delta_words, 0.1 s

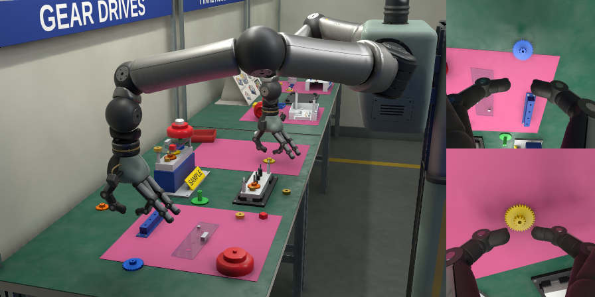R 162 607 1755, 0 100 0, 83 0 -56, 25, tips 0 -22 129, 23 102 129, 0 20 131, -23 103 129. L -215 506 1050, 0 100 0, -96 0 27, 23, tips 0 21 129, 23 -103 129, 0 -19 130, -23 -101 131. Base. Camera 642, 0 32 95, 100 1 0

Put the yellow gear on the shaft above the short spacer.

R down 4 close 1t500500500i500500501m500500500r500500500 L right 0 open 1t500500500i500500500m500500500r500497497 B500500500
